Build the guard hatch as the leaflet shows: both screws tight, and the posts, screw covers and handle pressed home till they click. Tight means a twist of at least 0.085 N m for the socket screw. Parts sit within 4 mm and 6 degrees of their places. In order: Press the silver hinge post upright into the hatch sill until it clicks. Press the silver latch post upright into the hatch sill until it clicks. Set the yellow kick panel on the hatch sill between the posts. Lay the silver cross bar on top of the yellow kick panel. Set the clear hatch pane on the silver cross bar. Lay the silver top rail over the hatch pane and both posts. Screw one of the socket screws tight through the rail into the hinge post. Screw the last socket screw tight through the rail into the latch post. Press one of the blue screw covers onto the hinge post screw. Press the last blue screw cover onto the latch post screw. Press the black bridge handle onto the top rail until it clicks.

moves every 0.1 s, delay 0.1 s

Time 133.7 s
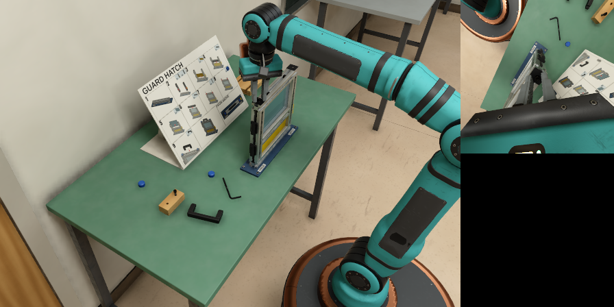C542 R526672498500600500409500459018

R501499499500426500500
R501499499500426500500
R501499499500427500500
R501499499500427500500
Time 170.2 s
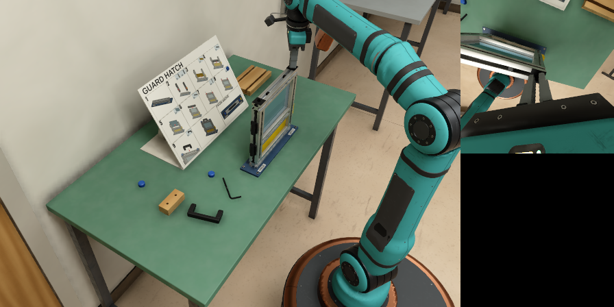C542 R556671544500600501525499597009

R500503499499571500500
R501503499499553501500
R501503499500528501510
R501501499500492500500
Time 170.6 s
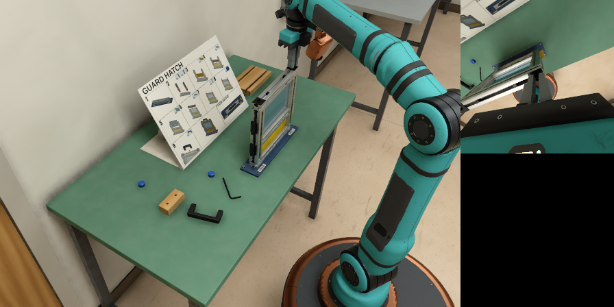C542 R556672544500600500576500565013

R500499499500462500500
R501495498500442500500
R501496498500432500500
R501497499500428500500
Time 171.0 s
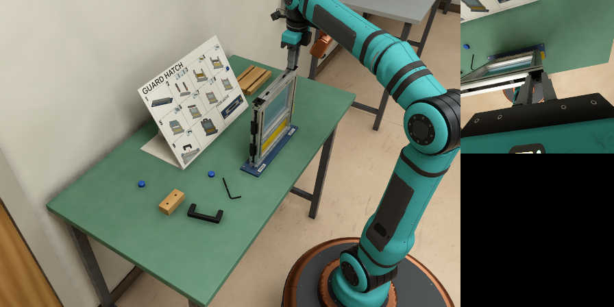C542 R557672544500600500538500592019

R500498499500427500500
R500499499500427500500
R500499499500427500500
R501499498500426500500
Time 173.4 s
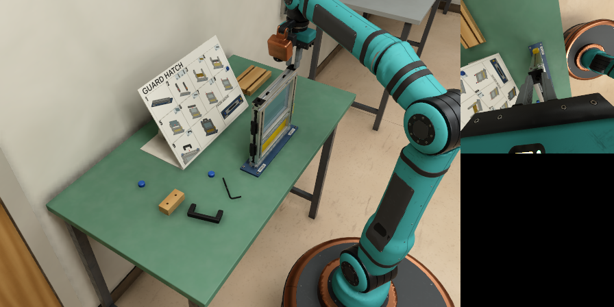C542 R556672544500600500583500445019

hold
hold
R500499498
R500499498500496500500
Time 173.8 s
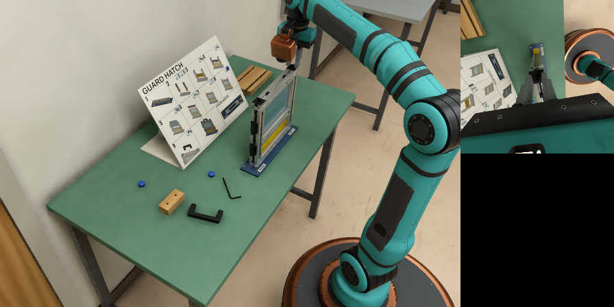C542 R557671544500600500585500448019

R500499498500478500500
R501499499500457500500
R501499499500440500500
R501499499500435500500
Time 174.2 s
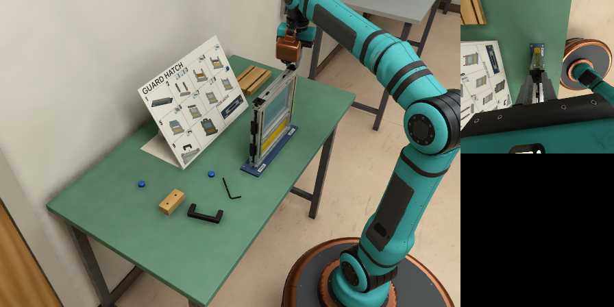C542 R557671544500600500598500479019

R500499499500450500500
R500499499500470500500
hold
hold
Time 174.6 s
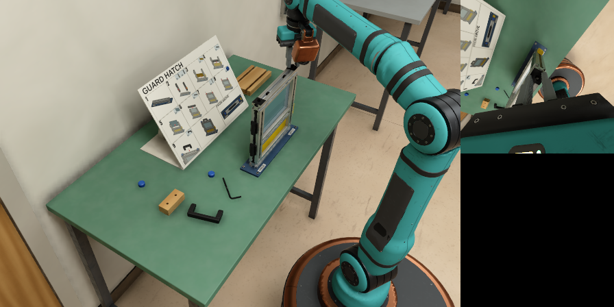C542 R556671544500600500598500522019

hold
hold
R501499499500500500481
hold
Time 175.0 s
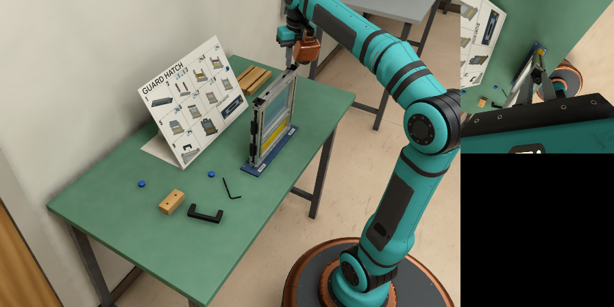C542 R556672544500600500597500523010

hold
hold
R500499498500504500500
R500500499500522500500
R500502499500543500500
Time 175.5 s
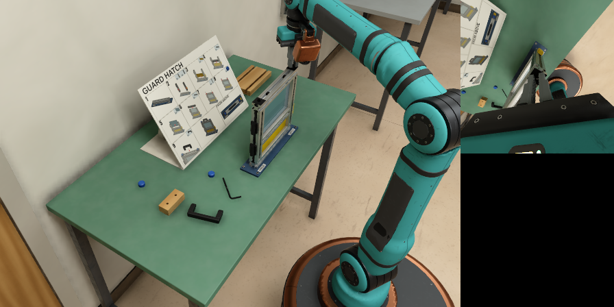C542 R557671544500600500598500521008

R500502499500560500500
R500502499500568500500
R500502499500572500500
R500502499500573500500
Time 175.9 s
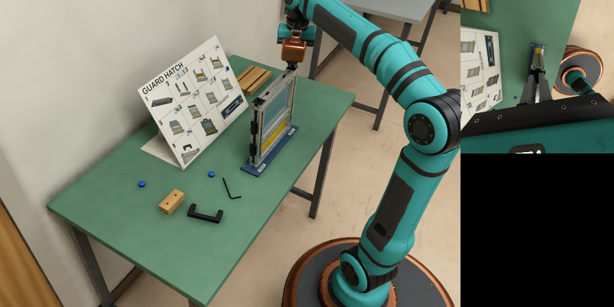C542 R556672544500600500593500463008

R500502499500574500500
R500502499500574500500
R500502499500574500500
R500502499500574500500
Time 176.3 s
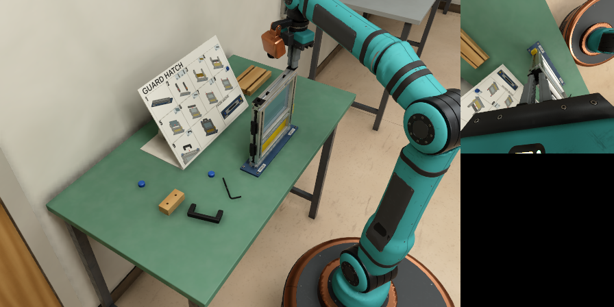C542 R556672544500600500540500408008

R500502499501574500500
R500502499501574500500
R501502499501574500500
R501502499500574500500
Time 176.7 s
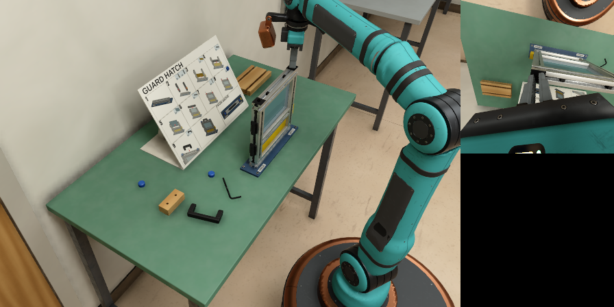C542 R556672544500600500464500407008

R501502499500574500500
R500502499500574500500
R500502499500574500500
R500502499500574500500
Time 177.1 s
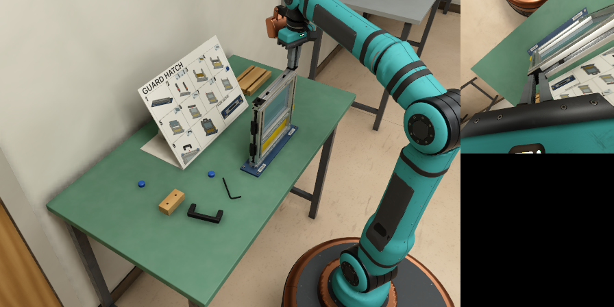C542 R556672544500600500409500459008

R500502499500574500500
R500502499500574500500
R501502499500574500500
R501502499500574500500
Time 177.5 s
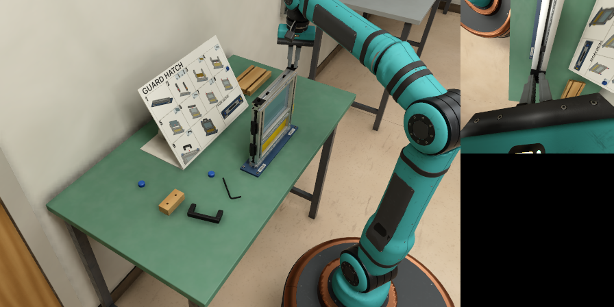C542 R556672544500600500407500536008

R501502499500574500500
R500502499500574500500
R500502499500574500500
R500502499500574500500
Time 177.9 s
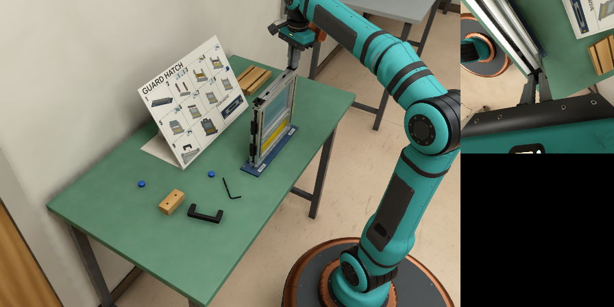C542 R556672544500600500459500591008

R500502500499574500500
R500503500499574500500
R500503500499574500500
R500503499500570500500
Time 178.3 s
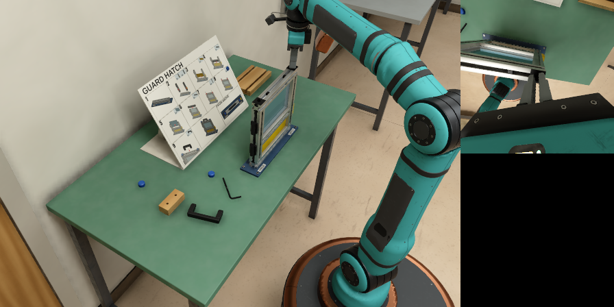C542 R556672544500600500535500594008

R500503499500552500500
R501502499500527500510
R501501499500492500500
R501499499500462500500
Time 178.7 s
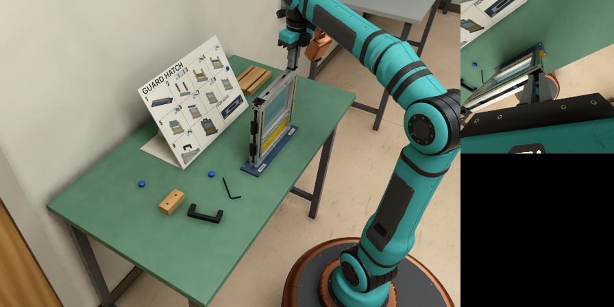C542 R556672544501600500576500564018

R501495498500442501500
R501496498500432500500
R500497498500428500500
R500498499500427500500
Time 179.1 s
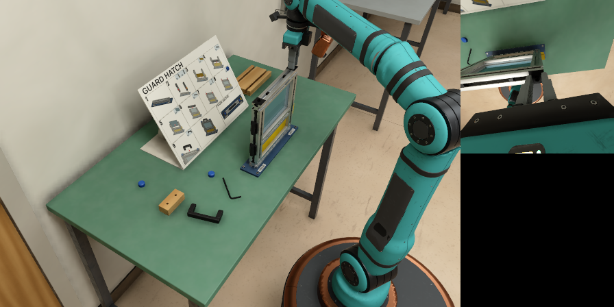C542 R557672544500600500529500596018

R500499499500426500500
R501499499500426500500
R501499498500426500500
R501499498500427500500
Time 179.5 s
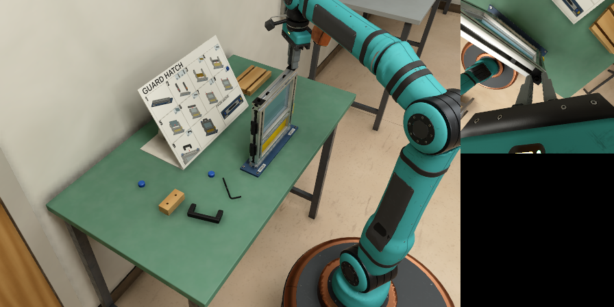C542 R556672544500600500453500588018

R500499498500427500500
R500499499500427501500
R500499499500426501500
R501498499500426501500
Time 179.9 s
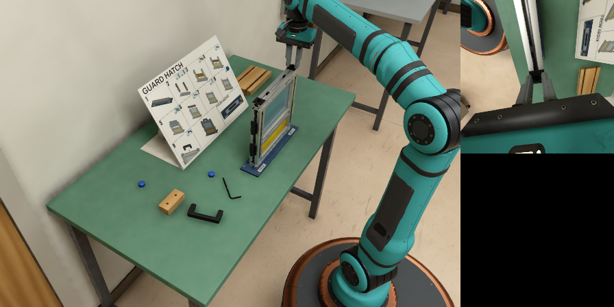C542 R556672544500600499405501530018

R501498499500426500500
R501498499500427500500
R500499499500427500500
R500499499500427501500
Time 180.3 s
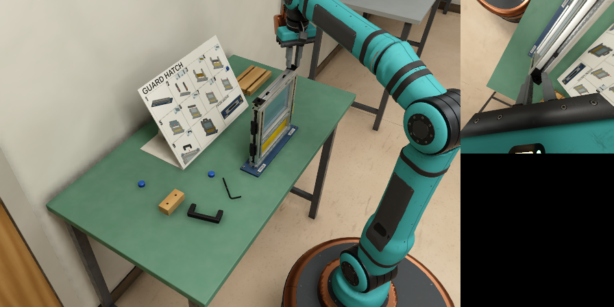C542 R556672544501600500411500454018

R501499499500427501500
R501499499500426501500
R501499498500426500500
R500499498500426500500
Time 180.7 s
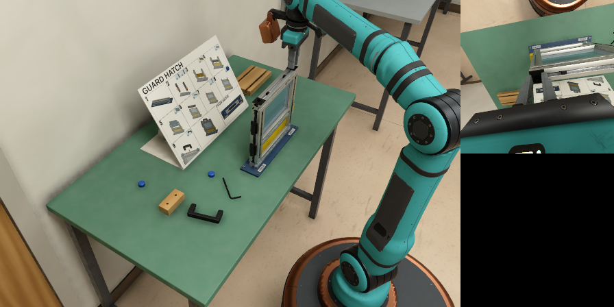C542 R557672544500600500469500405018

R500499499500427500500
R500499499500427500500
R501499499500427500500
R501499499500430500500
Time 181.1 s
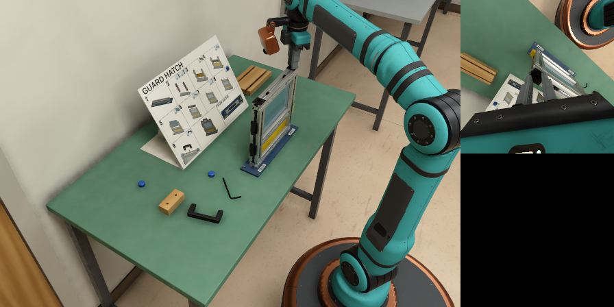C542 R556672544500600500545500411018

R501498499500448500500
R500498499500469500500
hold
R500499499
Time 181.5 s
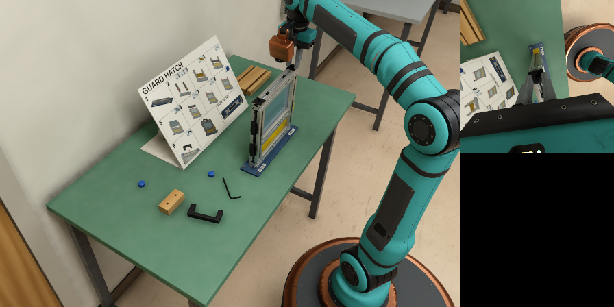C542 R556672544500600500584500446018

hold
hold
R501499499500479500500
R501499499500457500500
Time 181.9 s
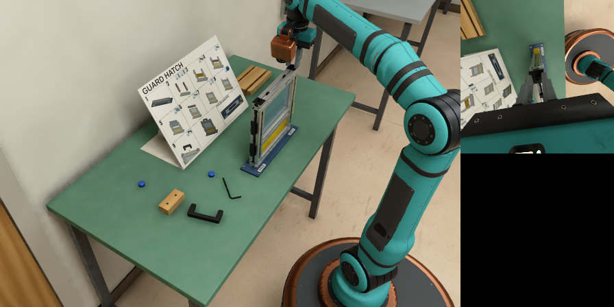C542 R556672544500600500586500448018

R501499499500438500500
R500499498500434500500
R500499498500449500500
hold
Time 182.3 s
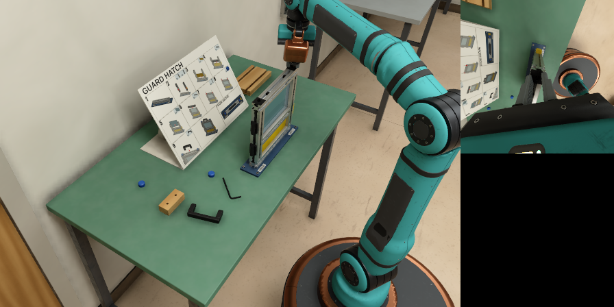C542 R557672544500600500600500505018

hold
hold
hold
hold
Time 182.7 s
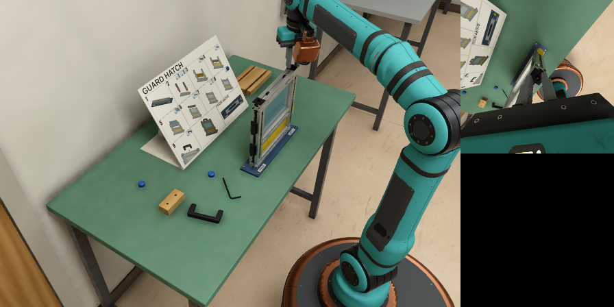C542 R556672544500600500597500523018

R501498499500500500481
hold
hold
R500499499
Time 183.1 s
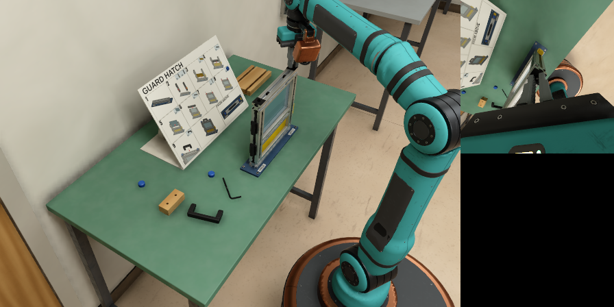C542 R557672544500600500597500523009

R500499499500504500500
R500500499500522500500
R500502499500543500500
R500502499500560500500
R500502499500568500500
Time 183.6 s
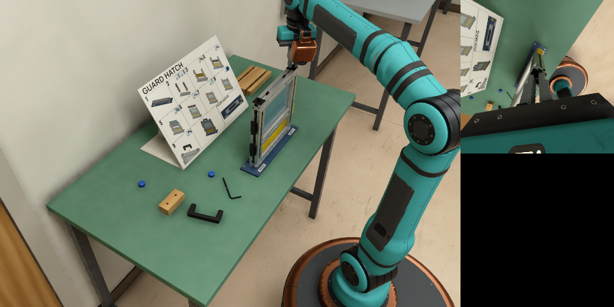C542 R556672544500600500600500498009

R500502499500572500500
R500502499500573500500
R500502499500573500500
R500502499500573500500
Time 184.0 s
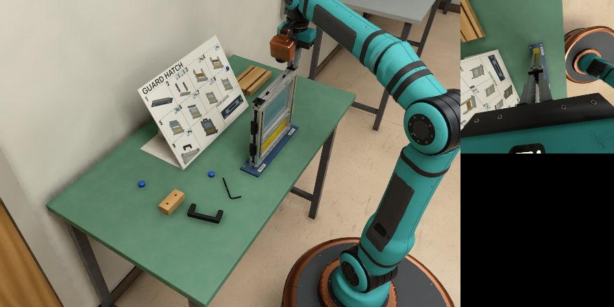C542 R556672544500600500572500430009

R500502499500574500500
R500502499500574500500
R500502499501574500500
R500503499501574500500
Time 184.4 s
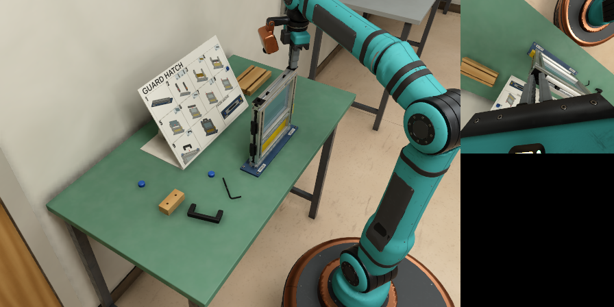C542 R556672544500600499502499400009

R500503499501574500500
R500503499500574500500
R500503499500574500500
R500503499500574500500
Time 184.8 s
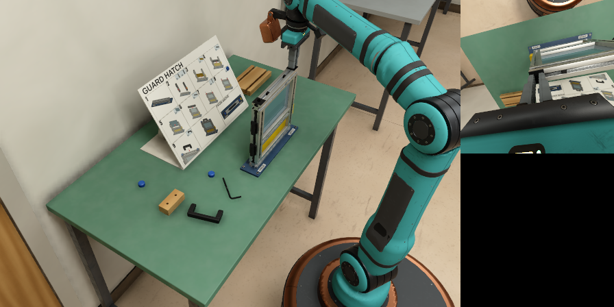C542 R556672544500600500431500428009

R500503499501574500500
R500503499500574500500
R500503499500574500500
R500503499500574500500
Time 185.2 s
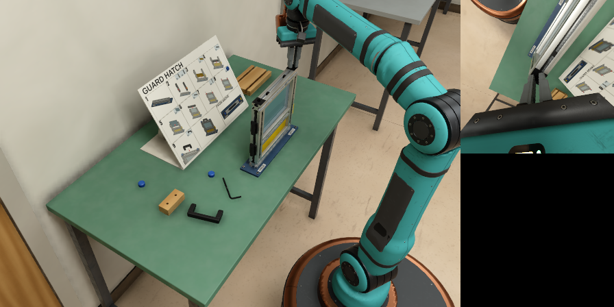C542 R557672544500600500400500497009

R500503499500574500500
R500503499500574500500
R500503499500574500500
R500503499500574500500
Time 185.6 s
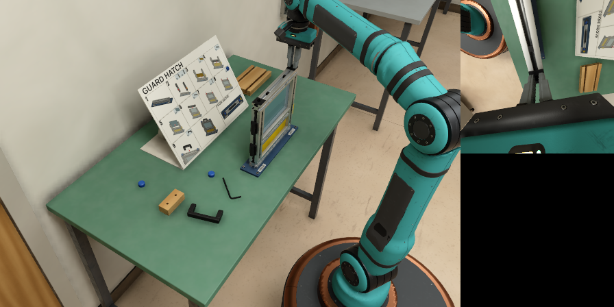C542 R557672544500600500427500569009

R500503499500574500500
R500503499500573500500
R500503499500573500500
R500503499500574500500
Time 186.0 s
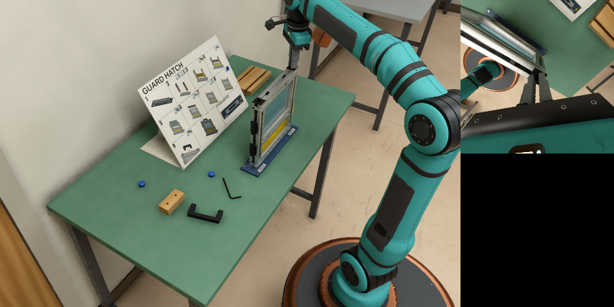C542 R557672544500600500496500600009

R500503499499574500500
R500503499499571500500
R500503499499552500500
R500502499500527500510
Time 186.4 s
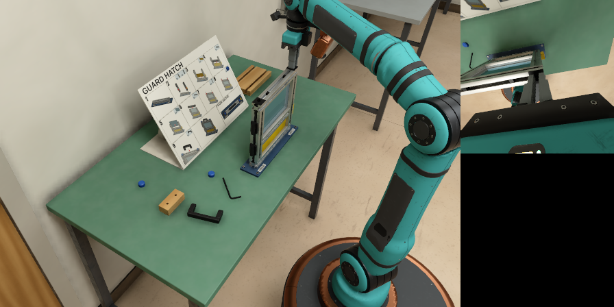C542 R557672544500600500567500575009

R500501499500492500500
R500499499500462500500
R501496498500442500500
R501496498500432500500
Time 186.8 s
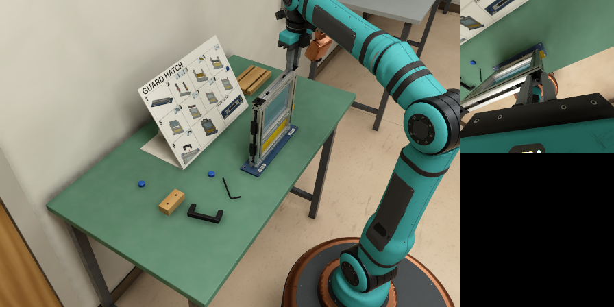C542 R556672544500600500562500579019

R501497498500428500500
R501499499500427500500
R501499499500426500500
R500499499500426500500
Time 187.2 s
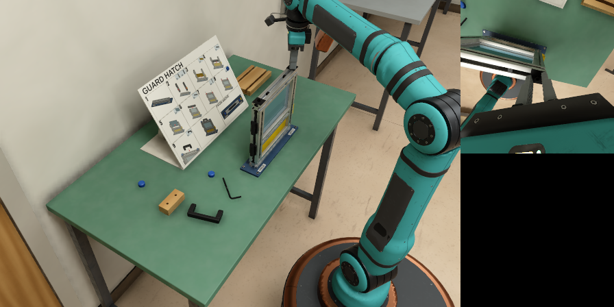C542 R556672544500600500491500600019

R500499499500426500500
R500499499500427500500
R501499499500427501500
R501498498500427501500
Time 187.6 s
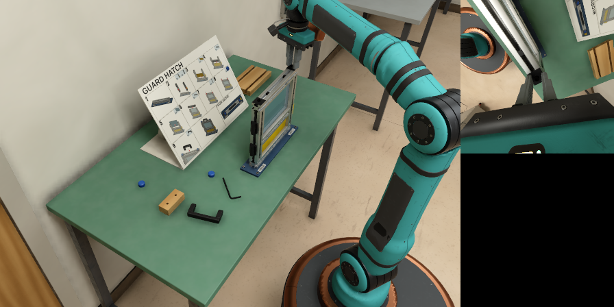C542 R556672544501600500423501564019

R501498498500427501500
R500498498500426500500
R500499499500426500500
R500499499500426500500
